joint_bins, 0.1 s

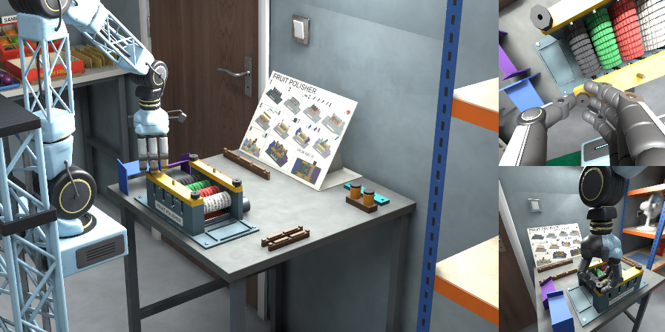R joints -3 -5 15 139 2 46 136, 406 116 142, 0 0 -100, -49 -87 0, 21, tips 0 -21 176, 30 12 176, 0 23 179, -30 12 176. Torso joints 387. Base. Camera -761 -1801 1104, 57 72 -40, 78 -62 0

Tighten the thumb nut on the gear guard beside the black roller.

130 128 130 128 128 128 160 10 128 128 128 128 128 128 128 128 128 128 128 128 128 128 128 128
